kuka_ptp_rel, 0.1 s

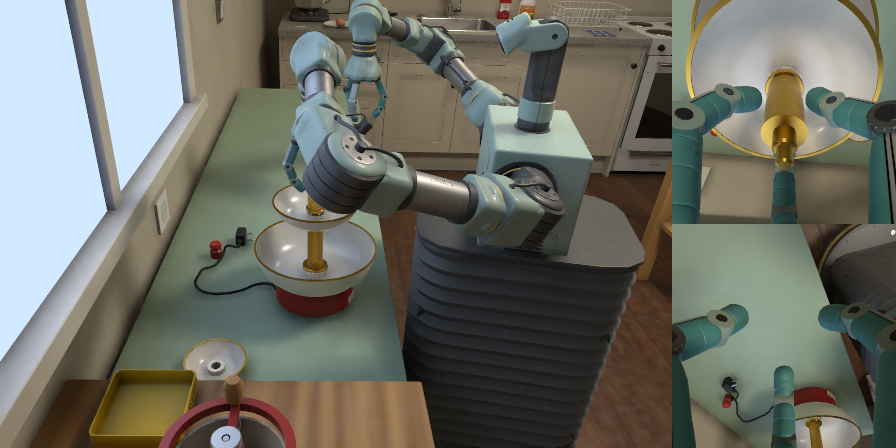R joints 121 56 -91 108 -117 138 47, 406 -305 264, 0 0 -100, -72 70 0, 59, tips 0 -38 146, 32 19 146, -33 19 146. L joints 113 35 -80 105 -116 135 164, 426 153 267, 0 0 -100, -75 66 0, 39, tips 0 27 146, 24 -13 147, -24 -13 146. Torso joints 260. Base. Camera 223 1095 733, 15 -85 -50, -98 -19 3

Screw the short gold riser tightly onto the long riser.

R: GRIP(59.1)
L: GRIP(38.8)
